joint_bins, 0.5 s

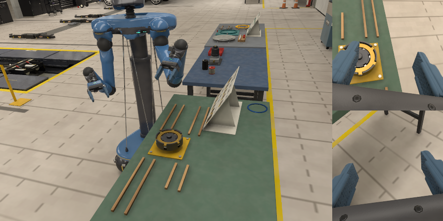R joints 11 2 142 39 -98 152, 484 -152 132, 64 52 -57, 63 -77 1, 94. L joints 23 54 102 41 -107 160, 685 320 347, 73 -37 -57, -45 -89 0, 80. Torso joints 584. Base. Camera 1917 518 848, -86 -14 -49, -12 99 -6

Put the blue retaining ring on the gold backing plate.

128 128 128 128 128 128 254 128 128 129 128 128 128 218 128 122 137 123
